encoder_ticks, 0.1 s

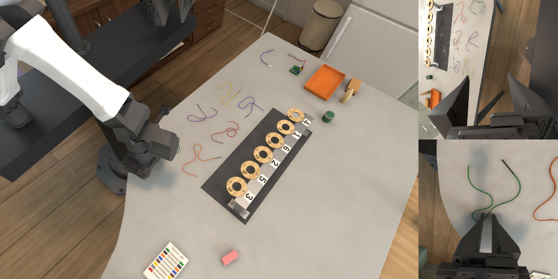R joints 16 36 101 44 91 99, 424 -151 792, 0 -1 -100, 99 13 0, 17. L joints 4 -53 146 56 72 104, 232 192 980, 46 -35 -82, -89 -17 -43, 75. Camera 702 -359 1439, -24 46 -85, 83 55 7
2232,2455,3197,2543,3079,3170,17,2099,1447,3709,2688,2863,3235,75

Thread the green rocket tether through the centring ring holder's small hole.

2232,2456,3196,2542,3079,3170,0,2099,1447,3709,2688,2863,3235,75
